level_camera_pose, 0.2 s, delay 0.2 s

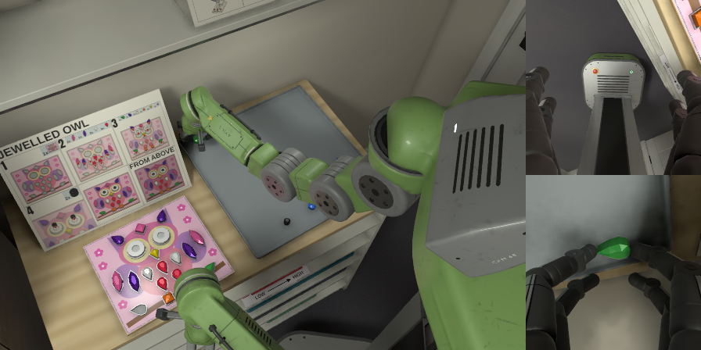R -133 1198 915, -8 93 36, -98 -1 -20, 33, tips 18 -24 147, 18 25 146, -18 25 146, -18 -24 147. L -67 1089 287, 0 100 0, 11 0 99, 126, tips 18 74 147, 18 -74 147, -18 -74 147, -18 74 147. Base. Camera 1224, 4 84 54, 100 -5 0
R467799479492593536402499480033t500500500i500500500m500500500r500500500 L483772322500600500511500599126t500500500i500500500m500500500r500500500 B500500500

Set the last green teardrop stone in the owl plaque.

R467798479492593536402499480016t500506499i500494499m500494499r500506499
